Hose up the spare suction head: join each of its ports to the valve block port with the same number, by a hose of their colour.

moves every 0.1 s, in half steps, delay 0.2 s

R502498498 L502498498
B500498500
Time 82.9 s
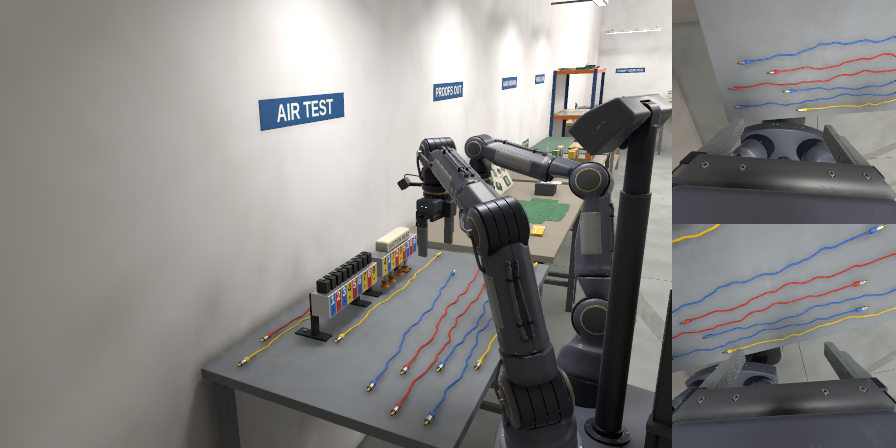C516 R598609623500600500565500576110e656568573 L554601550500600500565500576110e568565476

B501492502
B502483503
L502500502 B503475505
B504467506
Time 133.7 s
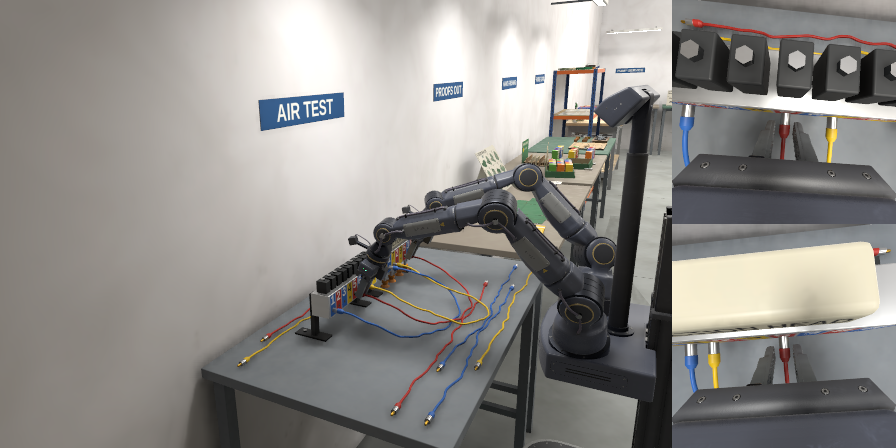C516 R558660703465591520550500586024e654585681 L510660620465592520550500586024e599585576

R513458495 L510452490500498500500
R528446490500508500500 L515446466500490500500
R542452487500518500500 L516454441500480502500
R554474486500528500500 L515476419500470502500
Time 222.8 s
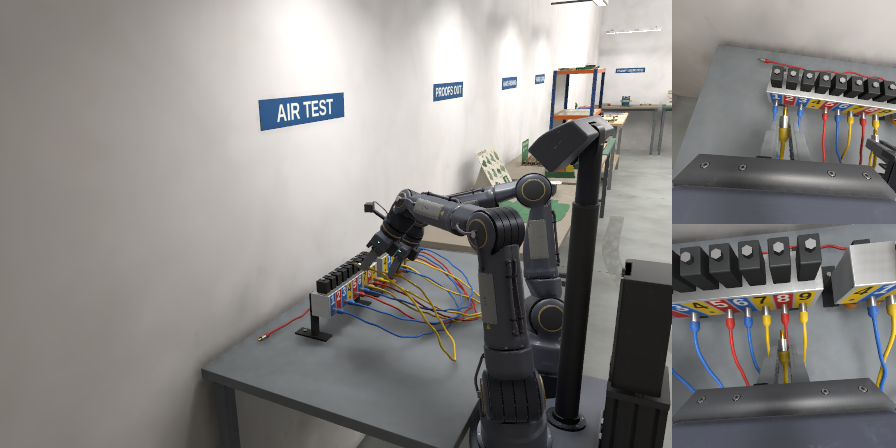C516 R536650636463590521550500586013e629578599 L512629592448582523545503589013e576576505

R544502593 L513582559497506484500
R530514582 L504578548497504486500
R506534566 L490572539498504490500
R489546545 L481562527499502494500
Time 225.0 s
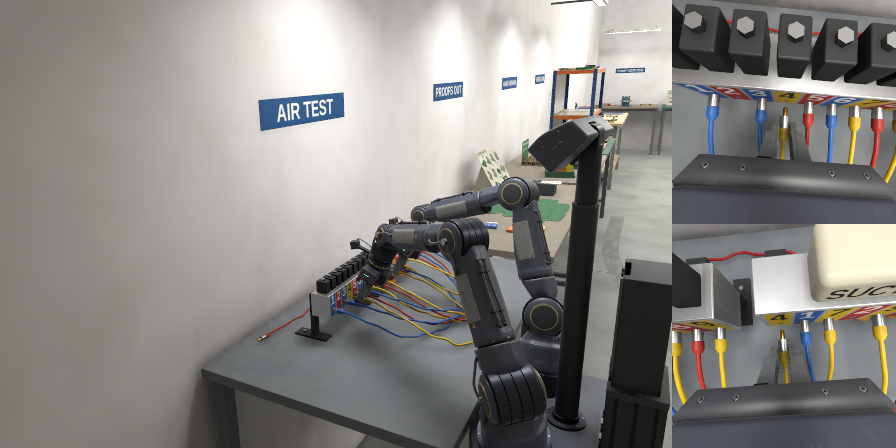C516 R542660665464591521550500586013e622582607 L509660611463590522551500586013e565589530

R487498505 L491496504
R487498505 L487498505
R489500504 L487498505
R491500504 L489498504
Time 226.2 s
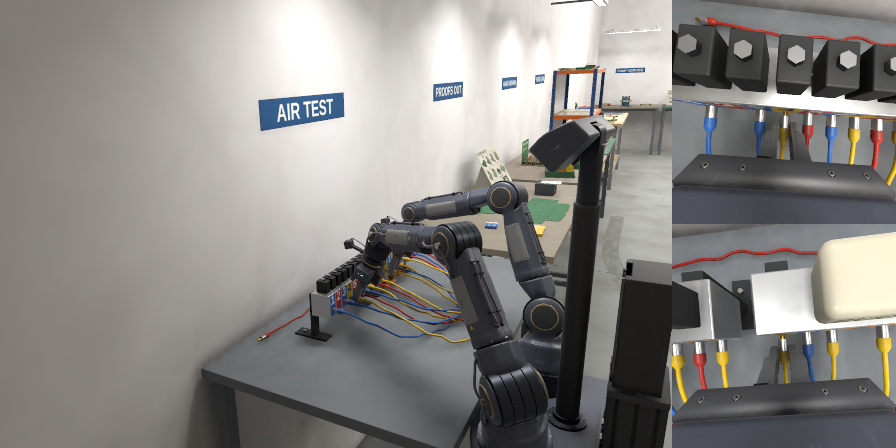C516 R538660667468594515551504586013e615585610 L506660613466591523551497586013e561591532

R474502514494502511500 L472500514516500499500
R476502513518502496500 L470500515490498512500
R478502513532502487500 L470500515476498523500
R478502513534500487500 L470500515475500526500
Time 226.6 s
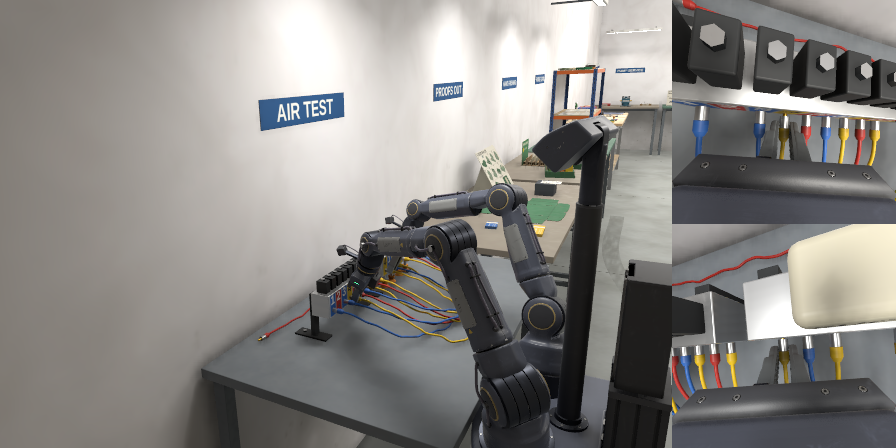C516 R537660668459591501550521584013e615588615 L506660614474589538550479584013e557590527

R478502513514500499500 L472500514495500513500
R476502511491502514500 L472500514518500498500
R476502511498502511500 L474500514512500499500
R476502513518502498500 L474500512492500512500
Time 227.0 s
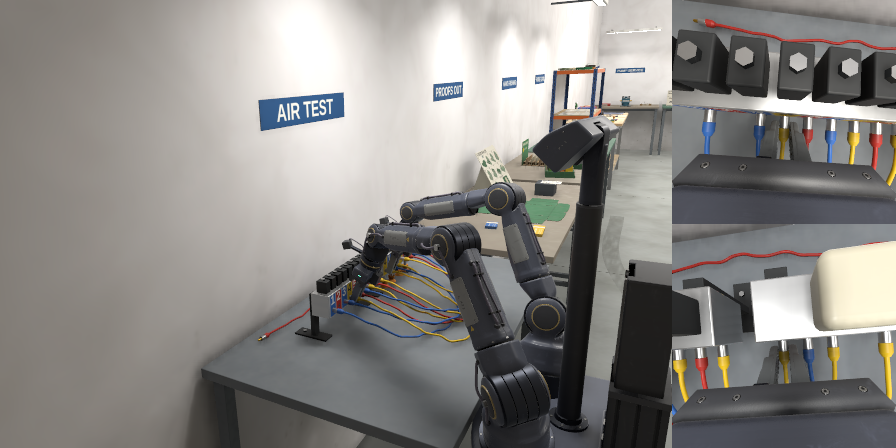C516 R537660668468594514551505586013e613586612 L505660614466591524551496586013e560592533

R474502514511502502500 L474500512498500511500
R474502514491500514500 L472500514518500500500
R474502514498500511500 L472500514513500503500
R474502514518502498500 L474500512491500514500
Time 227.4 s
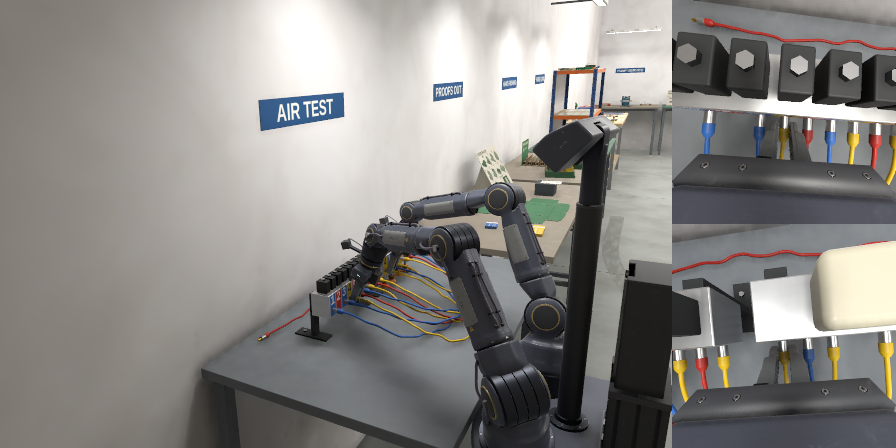C516 R537660668468594514551505586013e613586612 L505660614467591524551496586013e560593533

R484500510522502495500 L483498506485500516500
R496500501512500499500 L496498499493500508500
R502498498504500501500 L501496496500500502500
R503498495 L503496495
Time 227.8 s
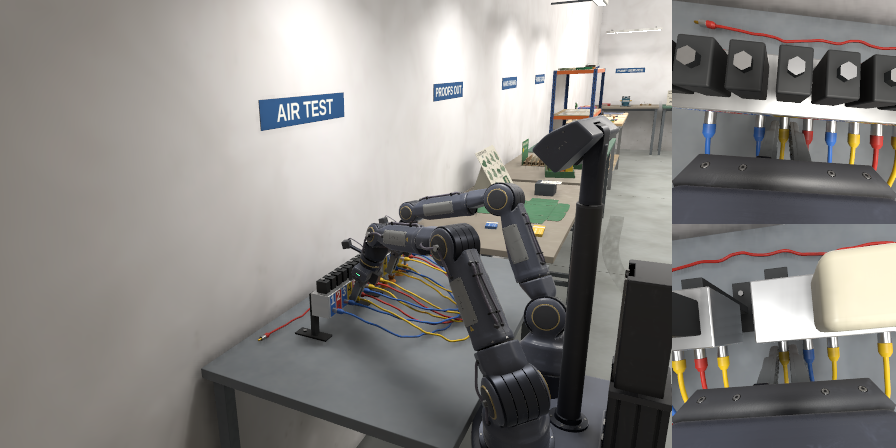C516 R537660668470594516551501586013e612586611 L504660614465591521551500586013e560593534

L503496493
hold
hold
R503498495500500500511 L503496495500500500511
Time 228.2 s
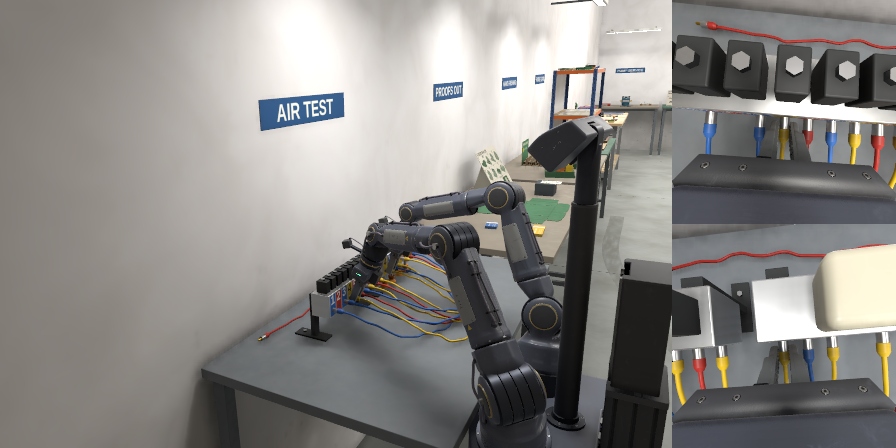C516 R537660668470594518551500586013e614585610 L504660614464591521551500586013e561592533

hold
R503498495
hold
hold
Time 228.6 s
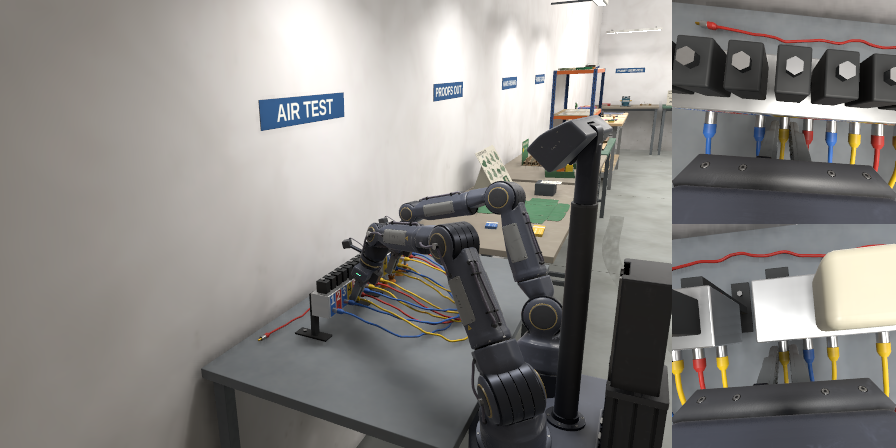C516 R537661668470594518551500586020e614585610 L504660614465591521551500586013e562592533

hold
L501492496
R502494498 L507468492
R503490497 L508448488502498498500
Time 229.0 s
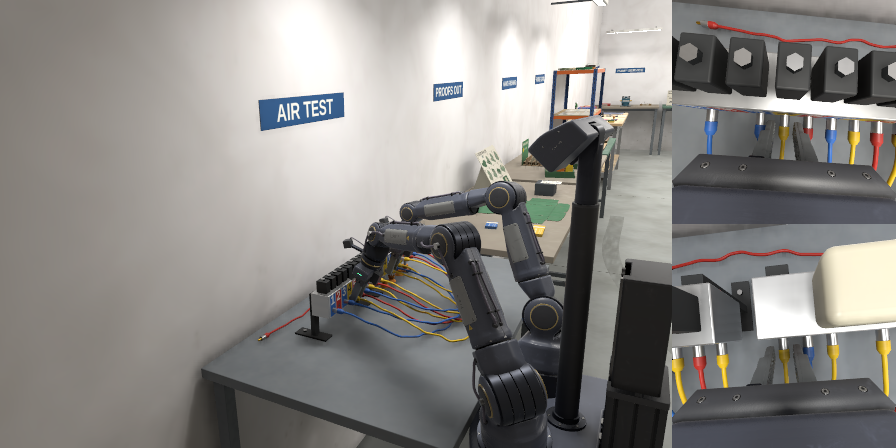C516 R537660668470594518551500586024e614585610 L505660614464591521551500586024e562592533

R503488495 L504446481506490491500
R503488495 L498456474509482484500
R503486495 L490478472512476481500
R503484497 L485492470514474479500e484494483
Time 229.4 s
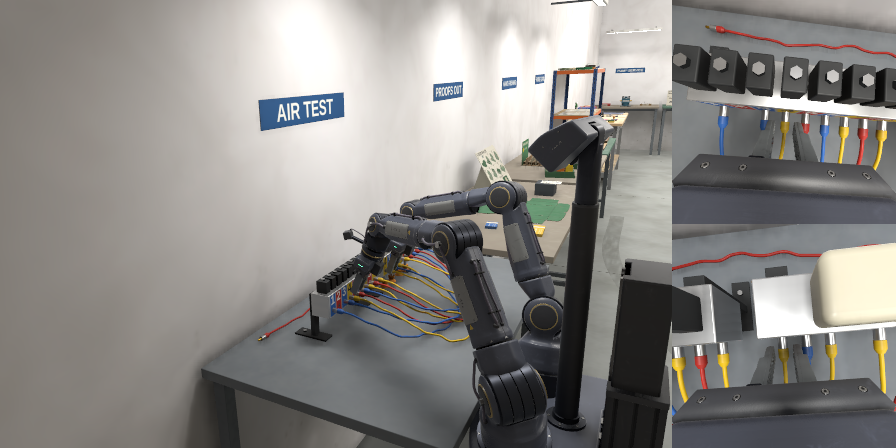C516 R538659668470594518551500586024e615585610 L506651612466592522548497588024e562589529

R503482497 L483500469513472477500
R503482495 L483498469513472477500
R505482493 L484498471513474477500
R505480495 L484498471515474476500
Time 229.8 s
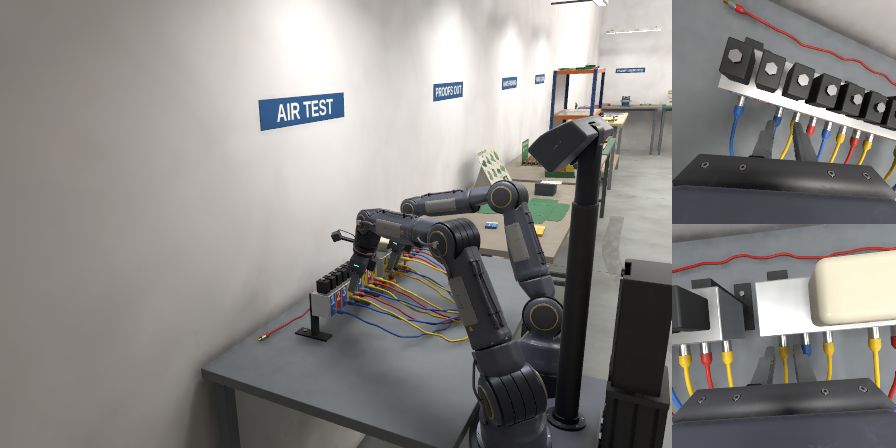C516 R538656667470594518551500586024e616584609 L503648606477594525529482594024e559587525

R505478495502502500500 L485498470513474477500
R506480491 L484498473513474477500
R508480488500502502500 L484498473513472477500
R510482488500504502500 L484496471513472477500
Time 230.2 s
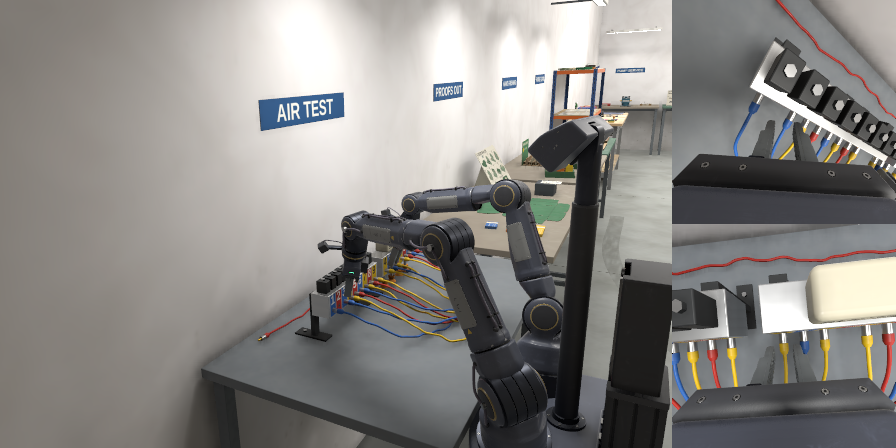C516 R539652667470594518552500586024e617583608 L499648600487594532506469595024e554586519

R510482488 L484496471513474477500
R511482485500504500500 L482498471515474476500
R513486483500504502500 L482496473515474476500
R513488483502506502500 L484496473513474477500
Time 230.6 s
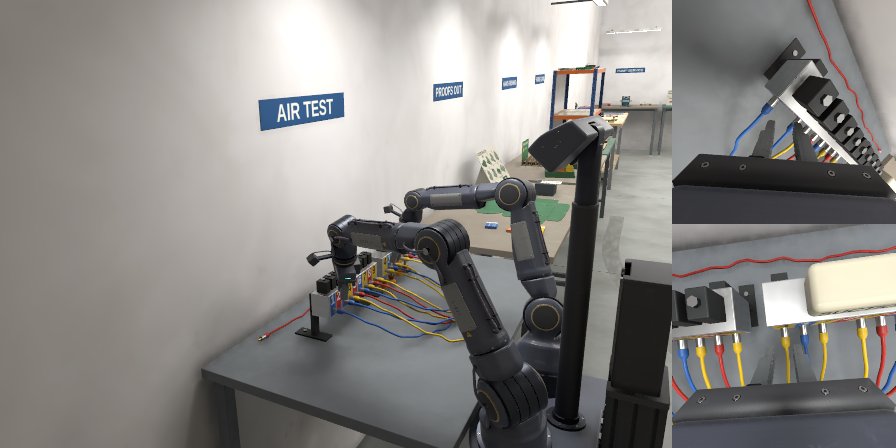C516 R541649665470593519554500584024e620582606 L496648594497592539480461590024e550585513

R513486483502506502500 L482496471513472477500
R512488481502506502500 L482496471513472477500
R514488481500506502500 L482496471513474477500
R514488481500506502500 L482496473513474477500
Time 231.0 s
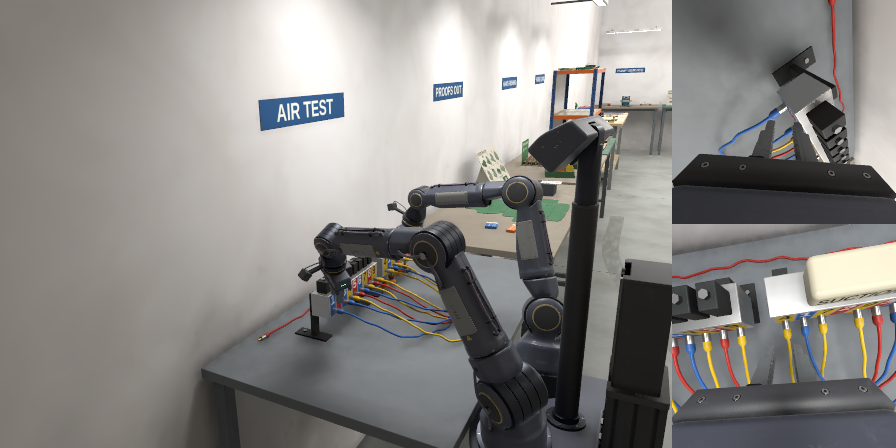C516 R543646661470593521557500582024e625580604 L492648589504587549456457579024e547585507

R514488481500506502500 L482496473513474477500
R514488481502506502500 L482496473513472477500
R514488481502508502500 L480496474514472479500
R514490481 L480496474514474479500
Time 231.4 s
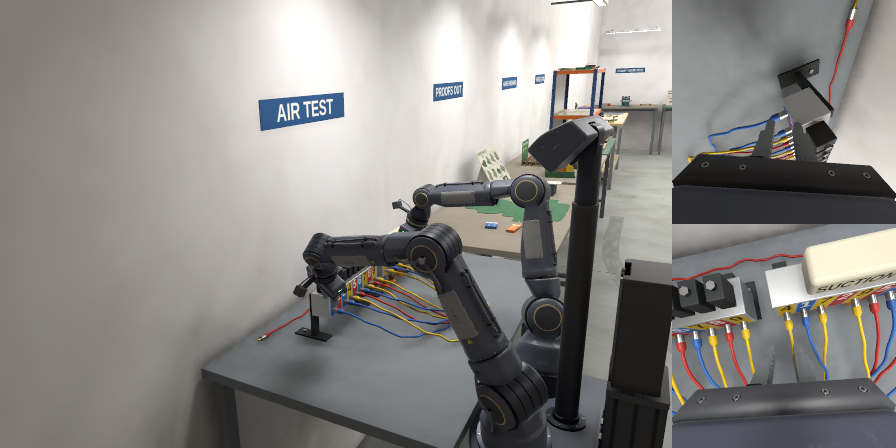C516 R546644657469592524561500579024e631579601 L487647582508580560431461561024e544585501

R514488481500506500500 L475498477513472477500
R513488483500506502500 L468504486513474477500
R513490483500506502500 L459512499513474477500
R511492485502506502500 L448524513513474477500
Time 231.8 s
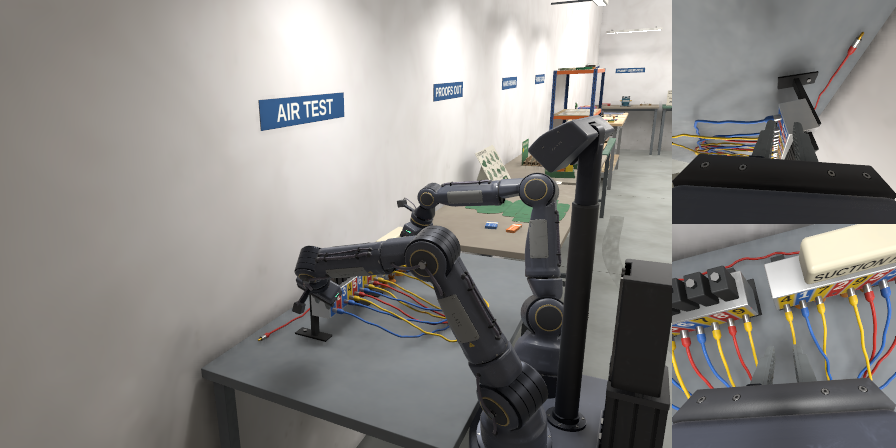C516 R549642654470592526564500577024e634579600 L482647578508573568416467544024e542585497

R511490485502506502500 L433536529514474479500
R511492485500504500500 L421544543512476481500
R510492488500504500500 L421548552511480483500
R508492488 L422550556509482486500
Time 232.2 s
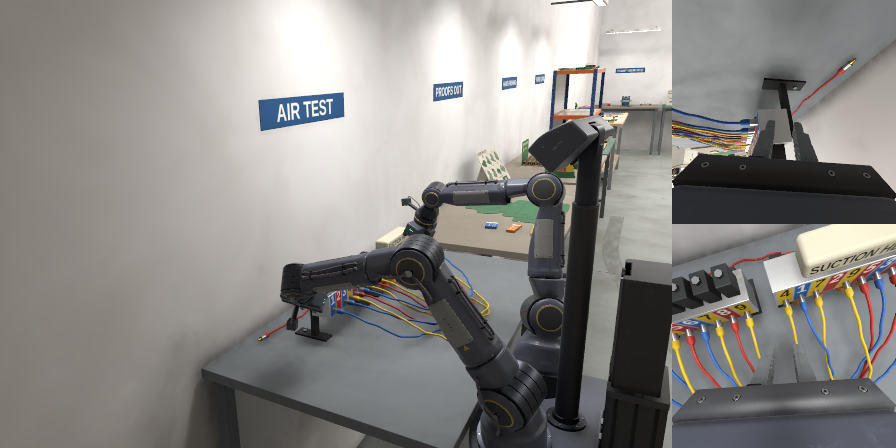C516 R551640651470591528568500574024e639578599 L471652581505564577405480524024e534591501

R508494488500502502500 L422550558510482488500
R508494490500504502500 L423550560510482488500
R507494492 L422548558509482486500
R507494492500502500500 L429542550508484488500
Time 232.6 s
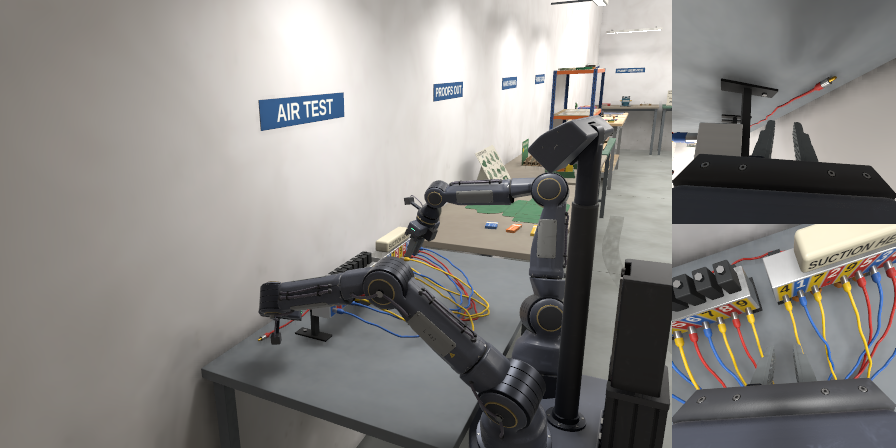C516 R553639648470591529569500572024e641578598 L453663592502558581401490509024e520607511

R507496492 L447534538507488492500
L468520523505492497500
R503498495 L488506511
hold
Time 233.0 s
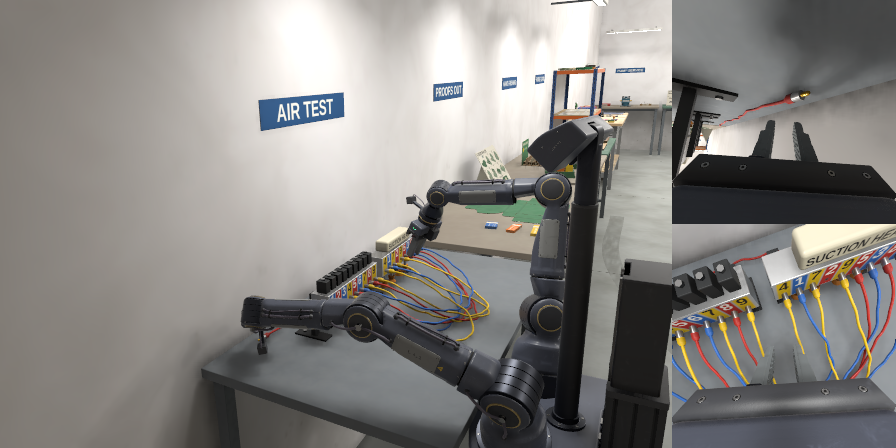C516 R554638647470591530571500571024e643579598 L438672603498554584400499498024e510631519

L502498500500500500500
hold
hold
L502496500500500500513
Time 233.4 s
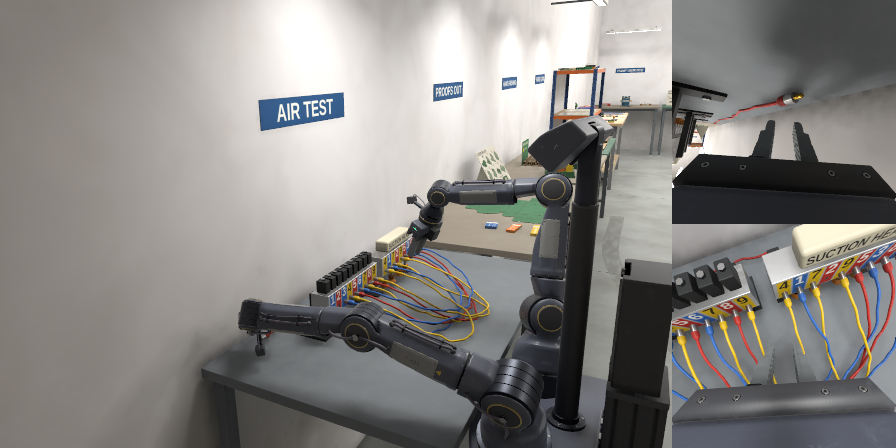C516 R554638647470591530571500571024e643579598 L437673604497553585400500496024e509636520

hold
L503498497
hold
hold
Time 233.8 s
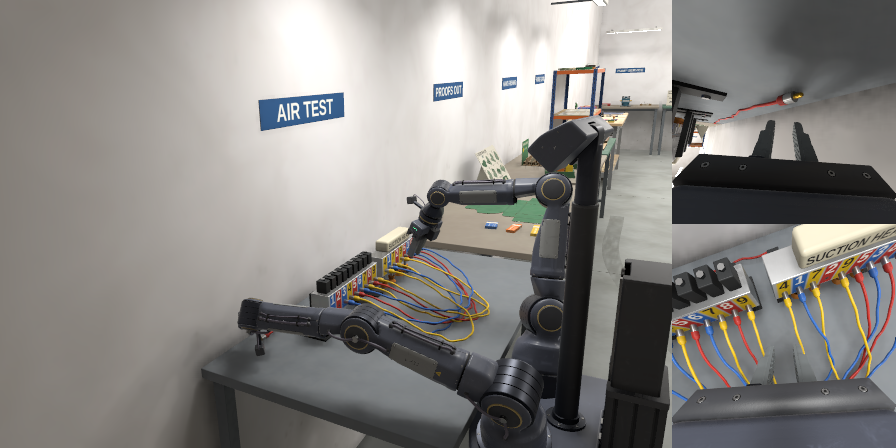C516 R554638647470591530571500571024e643579598 L436673605497553585400500496024e509637521

hold
L502504498
L503520497500498502500
L505532497
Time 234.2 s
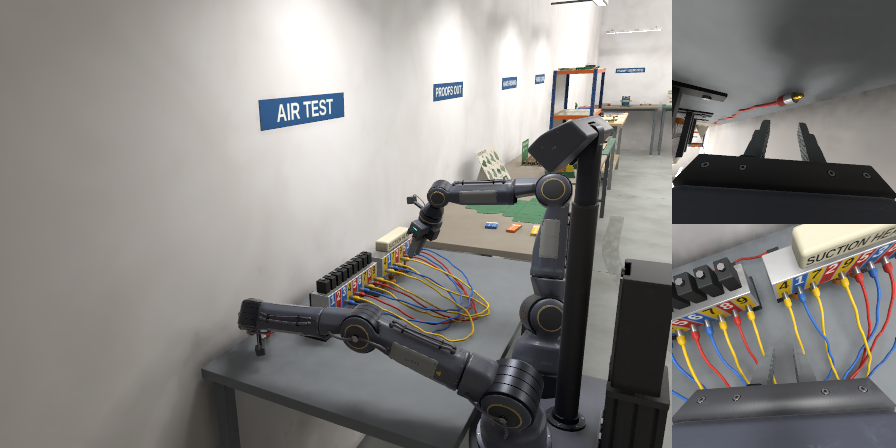C516 R554638647470591530571500571024e643579598 L437673604497553585400500496037e509636520

L506530499500498500500
L502526498
L502518498
L502512498
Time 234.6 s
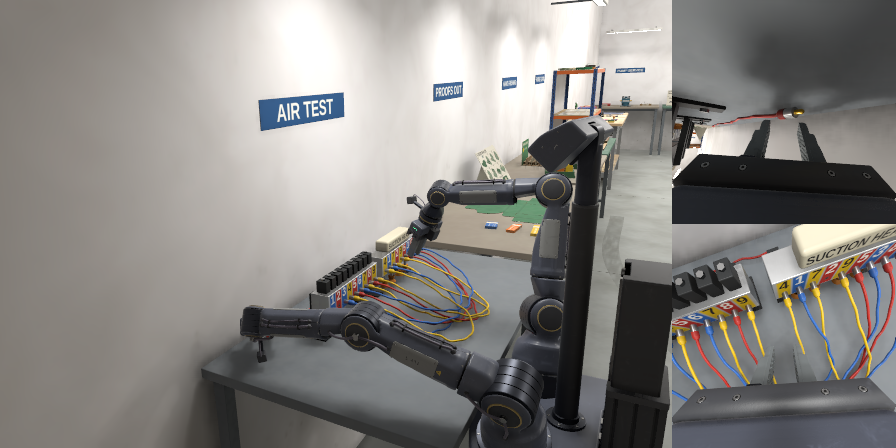C516 R554638647470591530571500571024e643579598 L437679604496553585400500495037e509635520

hold
hold
hold
hold
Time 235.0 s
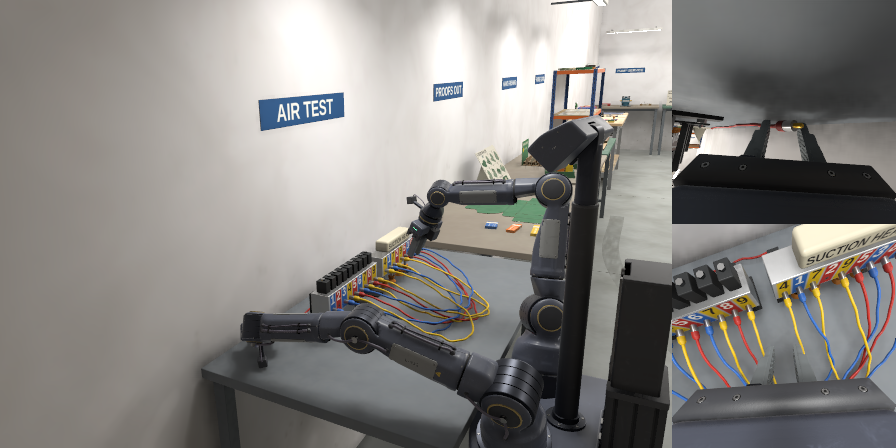C516 R554638647470591530571500571024e643579598 L437682604496553585400500495037e509636520

hold
L504498499
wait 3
L509498494500500500463
L514498491
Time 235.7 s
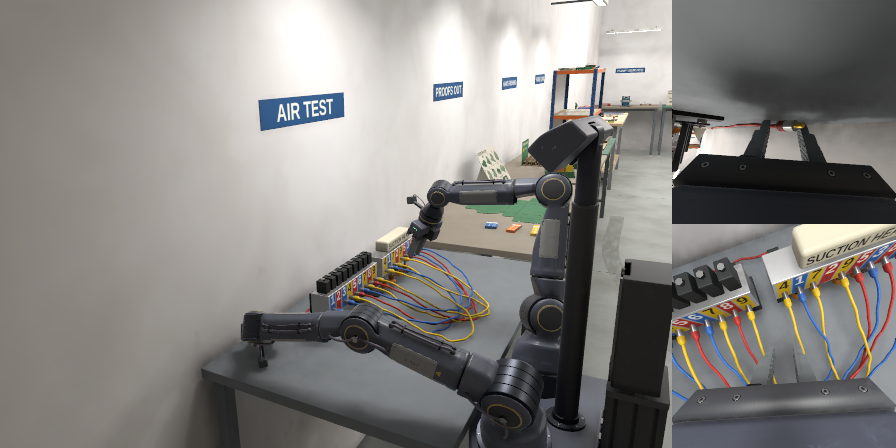C516 R554638647470591530571500571024e643579598 L437682604496553585400500495037e509636520

L518496490e509472502
L516498490e508476500
L512500491
L509500494
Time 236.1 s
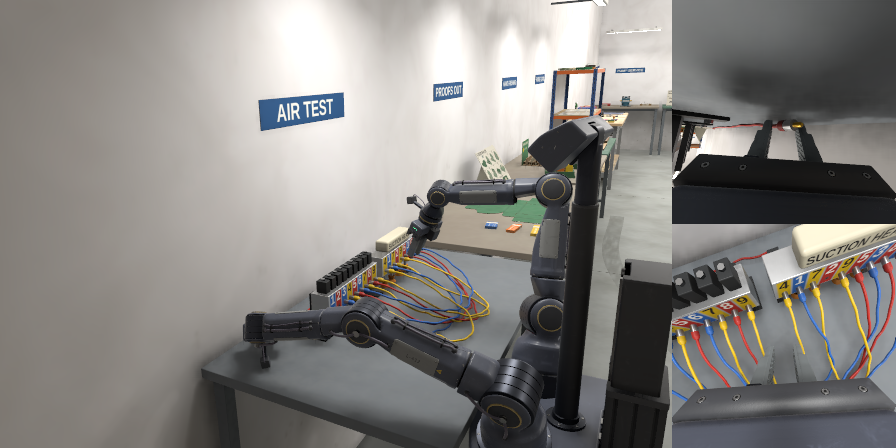C516 R554638647470591530571500571024e643579598 L439682603496553585400500495024e510631520

L507500494
L509498494
L512482487
L515466476500498500500
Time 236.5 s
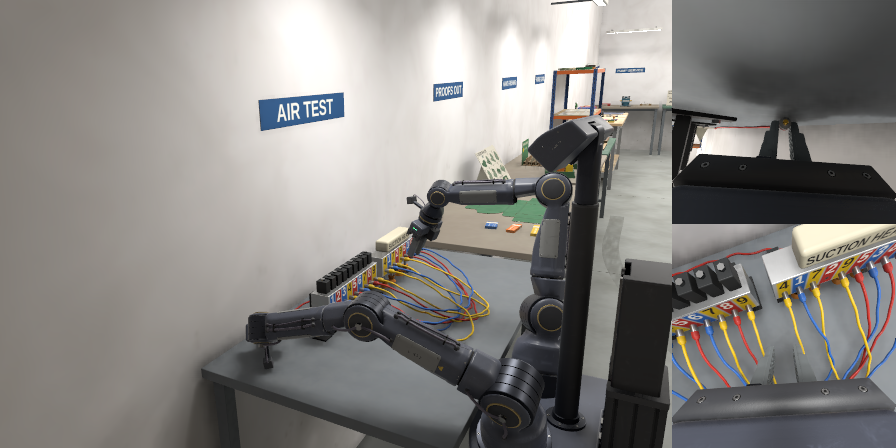C516 R554638647470591530571500571024e643578598 L441682602495553585400500495013e511628519

L524464452500492500500
L535478427500486500500
L543490415500482500500
L548496408500480500500
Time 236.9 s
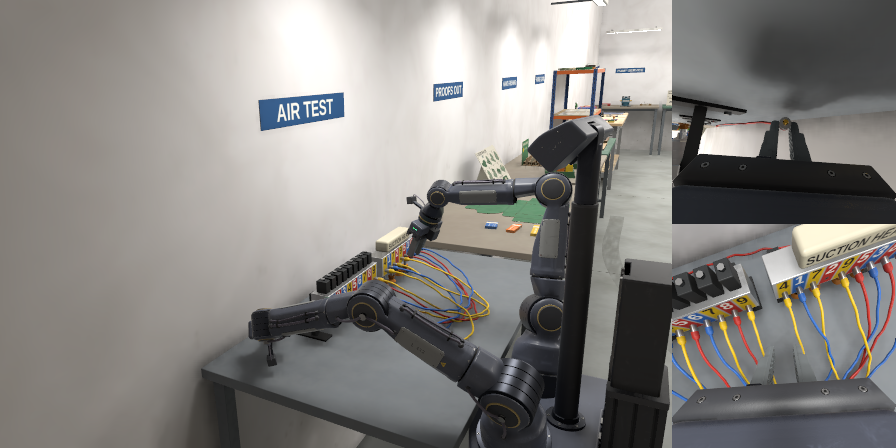C516 R554638647470591530571500571024e643578598 L444677597493553584400500492013e514618514

L548500410500482498500
L546500410500482498500e540446440
L548500410500482500500
R502498500 L549500406500482500500
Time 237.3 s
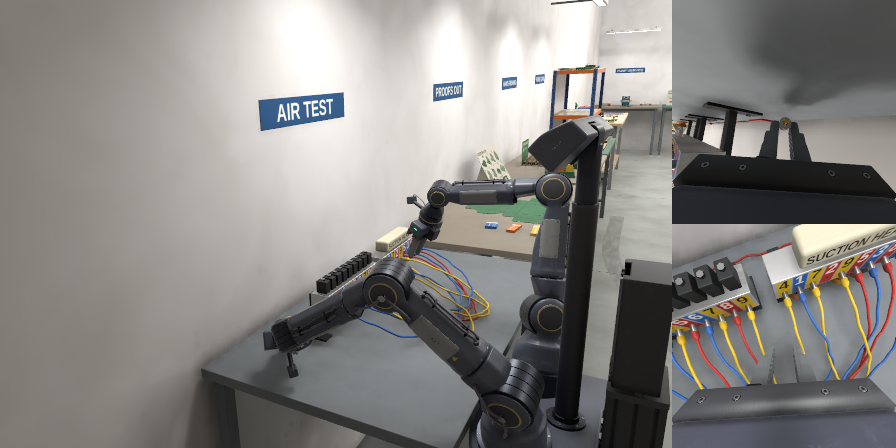C516 R554638647470591530571500571024e643578598 L454676578481553583403500478013e522601499

L548500408500482498500
L546500410500482498500
L544506417500482500500
L539516424498484500500
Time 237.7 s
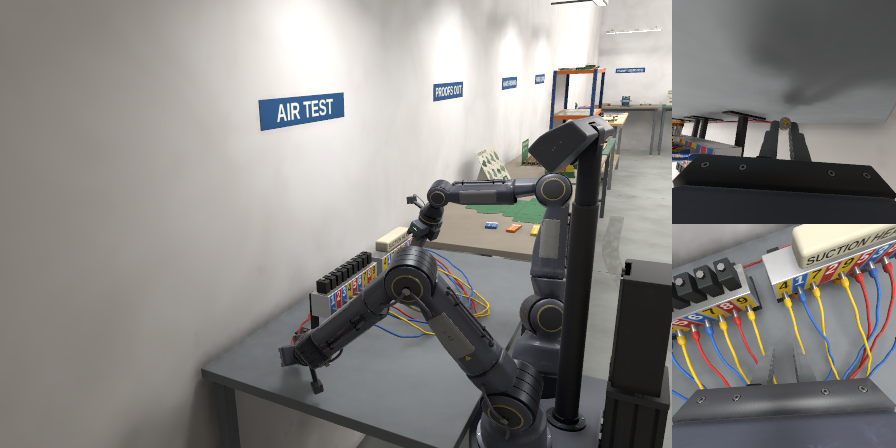C516 R554638647470591530571500571024e643579598 L464676558470553579407500464013e532591485

L527526445500490500500
L516530470500496500500
L508520488
hold
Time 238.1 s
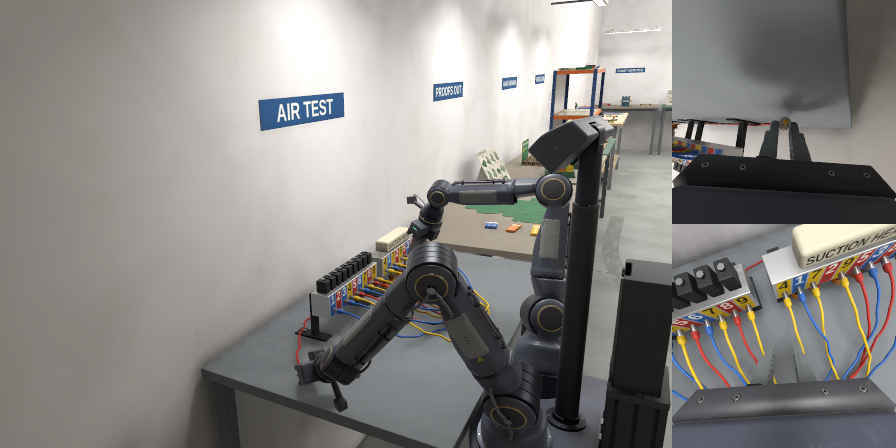C516 R554638647470591530571500571024e643579598 L472679543461553575411500454013e538587476

L502500500
hold
L502498500500500500511
hold
hold
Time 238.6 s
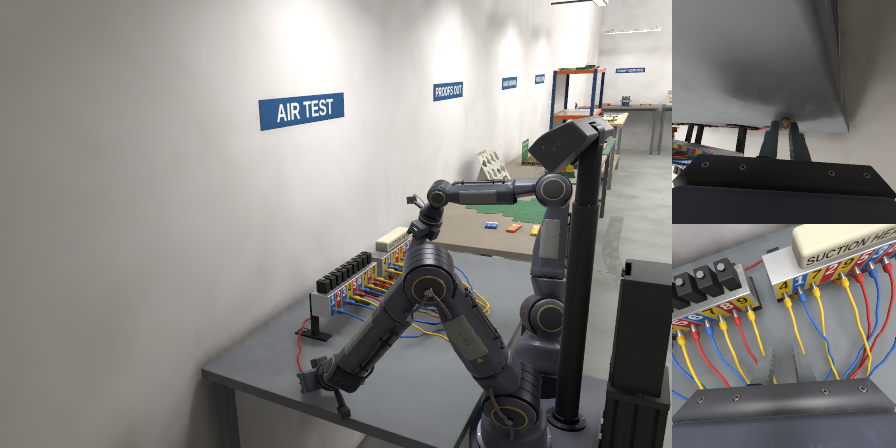C516 R554638647470591530571500571024e643579598 L473682541461553575411500454013e537588476

hold
L500496498
L500476498498498498500
L502458500495500497500
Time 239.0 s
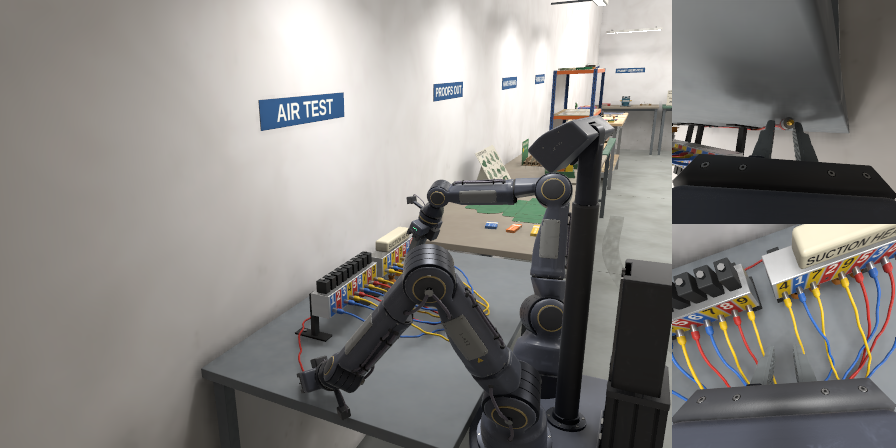C516 R554638647470591530571500571024e643579598 L473682541461553575411500454024e537588476

L504466501486502493500
L504484501475500487500
L502496500468500484500
L500500498468500482500
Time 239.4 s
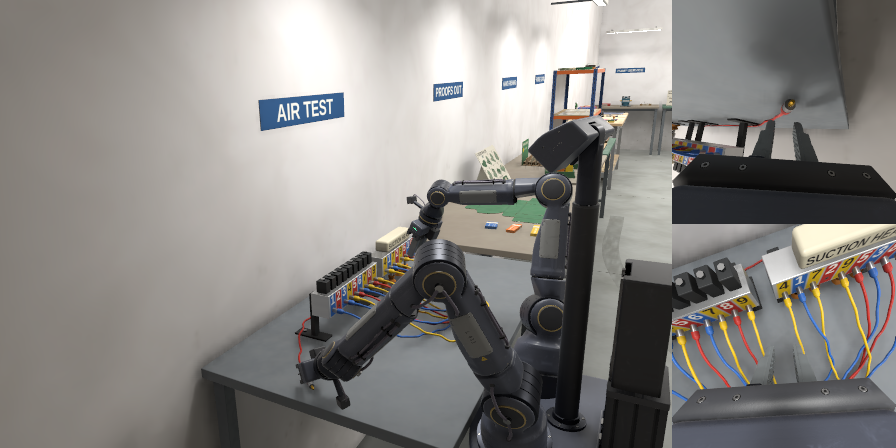C516 R554638647470591530571500571024e643579598 L473676541463558573411500454024e543585475

L502504498466500483500
L503504497466498483500
L503502495466498483500
L503502495468498482500
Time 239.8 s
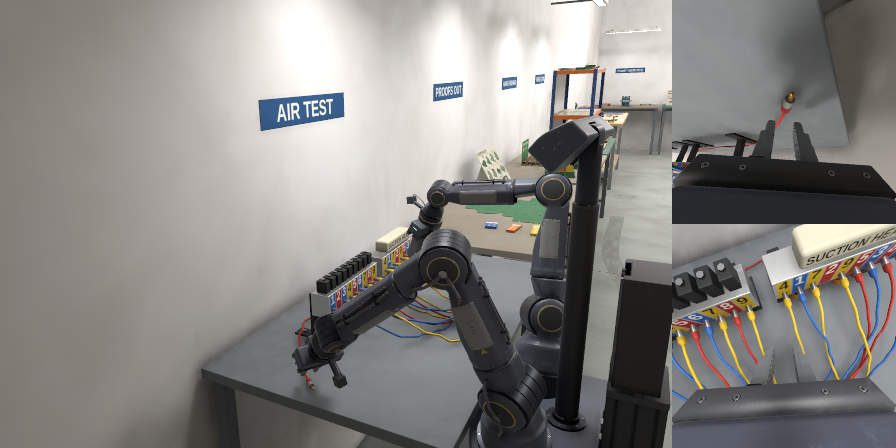C516 R554638647470591530571500571024e643579598 L473676541471577557411500454024e546582483

L503502495468500482500
L503500495466500483500
L503500495468500482500
L503498495468500482500
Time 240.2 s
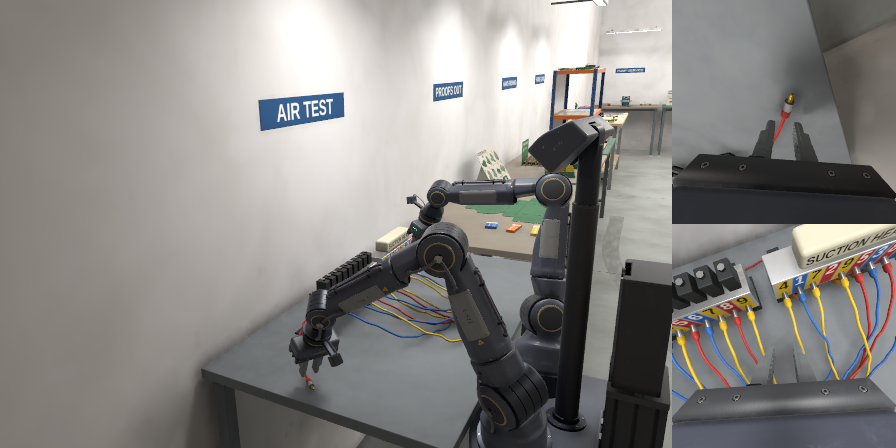C516 R554638647470591530571500571024e643579598 L473676541482592535411500454024e547583497

L503498495466500485500
L503498495466500485500
L503498497468500482500
L503496495468498482500
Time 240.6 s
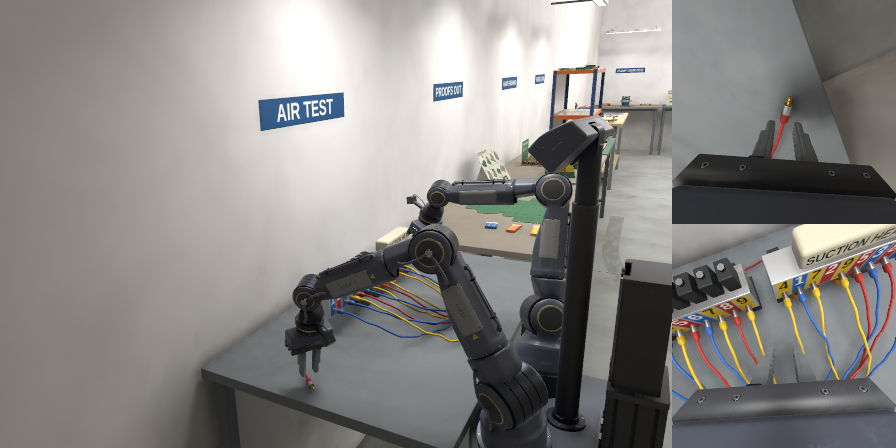C516 R554638647470591530571500571024e643579598 L473676540494599511411500454024e545587511

L503496495468500482500
L503496495468500482500
L503496493468500484500
L503494495470500486500
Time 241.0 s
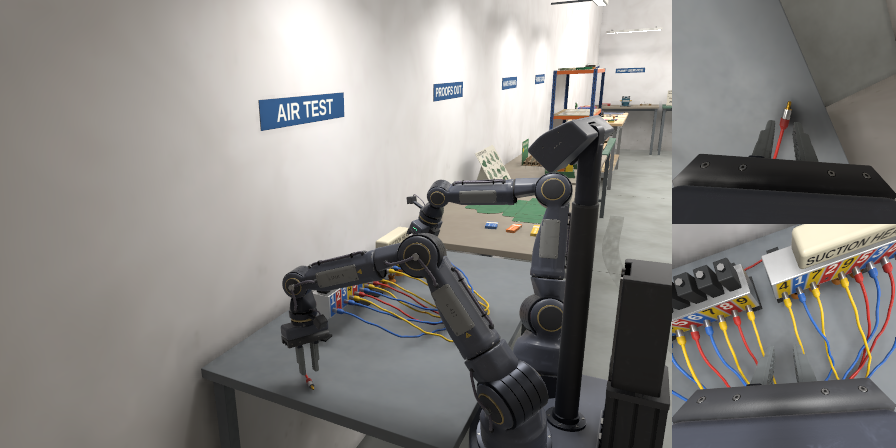C516 R554638647470591530571500571024e643579598 L474675539507599487412500453024e541595522

L503494495477500487500
L503496497484500491500
hold
L502498498498500498500
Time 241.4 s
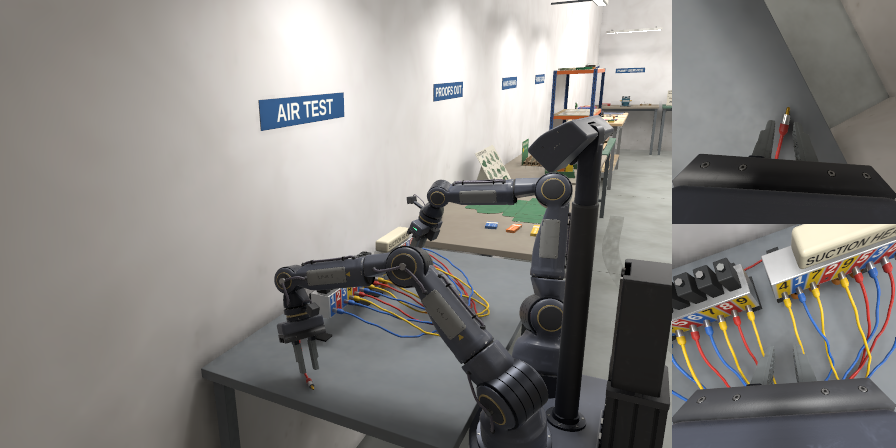C516 R554638647470591530571500571024e643579598 L474674539518592466412500453024e535605530

hold
hold
hold
hold
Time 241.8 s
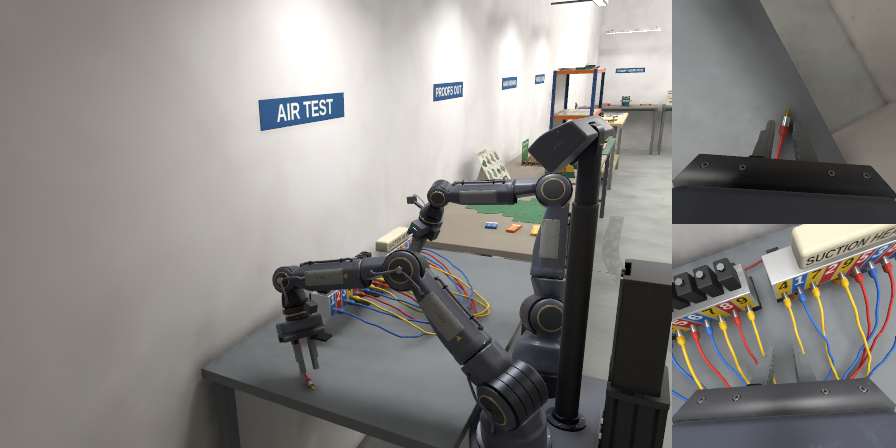C516 R554638647470591530571500571024e643579598 L474674538520590462412500453024e534607531

L502504498500508500500
L499512496500514500500
L499520496500518500500
L499524494500520500500
L501526496
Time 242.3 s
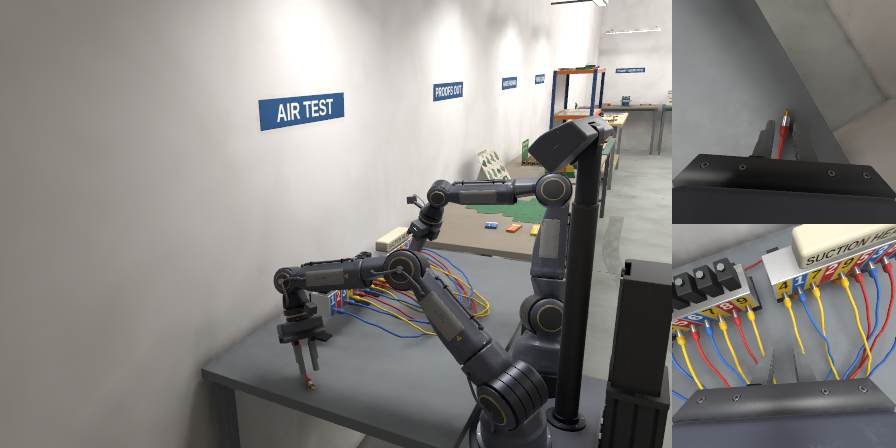C516 R554638647470591530571500571024e643579598 L474676538518590461409500458024e535607532

L502526498502504502500
L502522498
L502516498
L502508498500500500500
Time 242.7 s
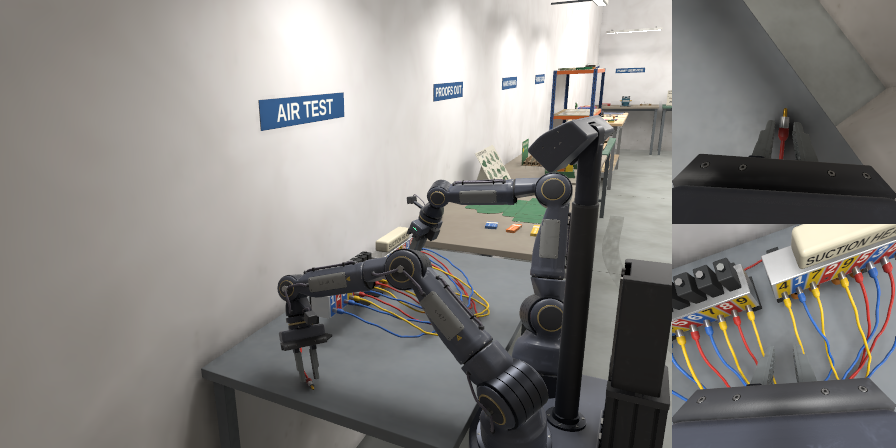C516 R554638647470591530571500571024e643579598 L474681538514591460406500466024e535607533

hold
hold
R502498498500502500509 L502502500500500500476
hold
hold
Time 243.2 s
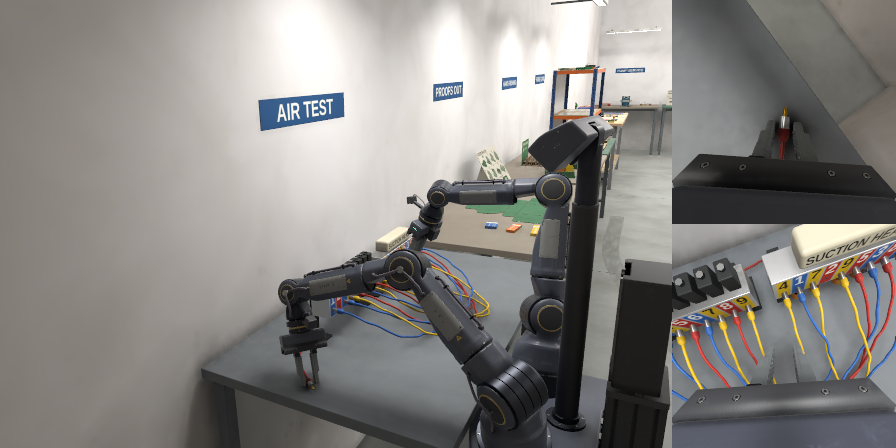C516 R554638647470591530571500571024e643579598 L474683538514591460406500466024e535607533

hold
hold
hold
R499500494 L499488496
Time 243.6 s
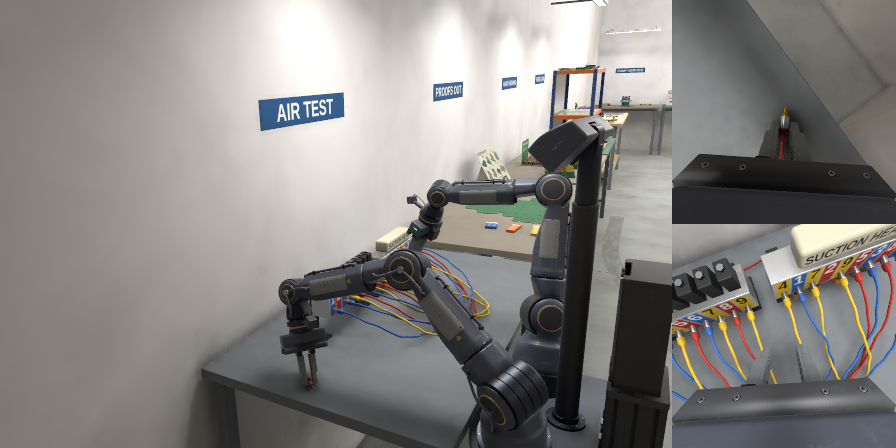C516 R554638647470591530571500570033e643579598 L474683538514591460406500467013e535607533

R493502487502498500500 L501464496500502500500
R489504476 L507436492498508500500
R487504470500498500500 L512414487492516502500
R482506465500496500500 L515402483488524503500
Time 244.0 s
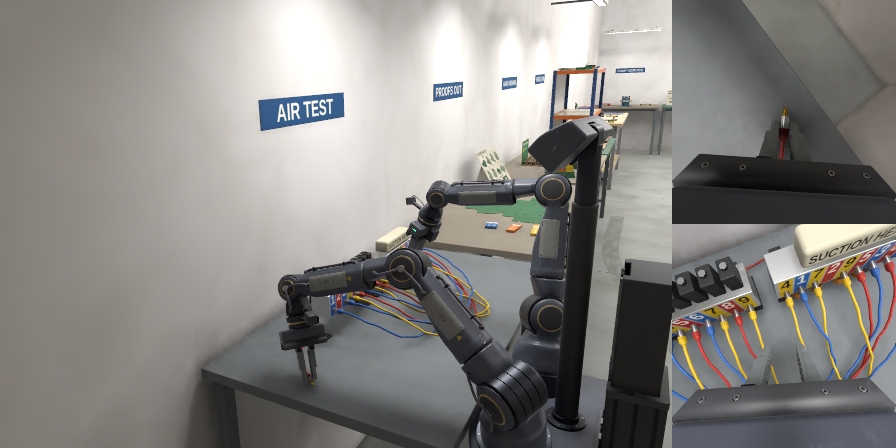C516 R553638645470591530571500571033e643579598 L474679538514591460405500468013e536606532

R479508458500496500500 L518398480486530503500
R475510452500496500500 L518398478484534503500
R473512451500496502500 L518396478484536503500
R473512451500494502500 L518398478484536503500
